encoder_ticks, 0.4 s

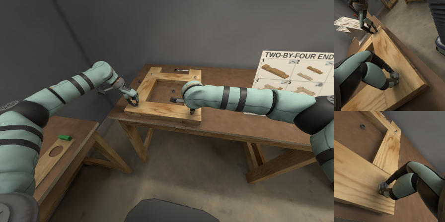R joints 95 34 -79 95 88 -108 134, 558 -25 51, -1 0 -100, 95 -30 -1, 5, tips 15 26 105, 13 51 105, 6 37 53. L joints 69 67 -54 73 146 -90 -45, 560 287 50, 0 -1 -100, -6 100 -1, 5, tips 13 -26 104, 13 -51 105, 6 -37 53. Torso joints 202. Base. Camera 169 18 462, 66 15 -74, 19 -98 -3
3127,2436,1146,3125,3044,818,3577,5,15,26,105,13,51,105,6,37,53,2838,2808,1431,2883,3706,1029,1540,5,13,-26,104,13,-51,105,6,-37,53,202,0,0,2048

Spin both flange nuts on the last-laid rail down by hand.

3128,2436,1146,3125,3041,821,3580,11,16,23,105,13,55,105,6,37,53,2838,2806,1432,2879,3708,1027,1535,11,13,-22,104,13,-54,106,6,-38,53,202,0,0,2048
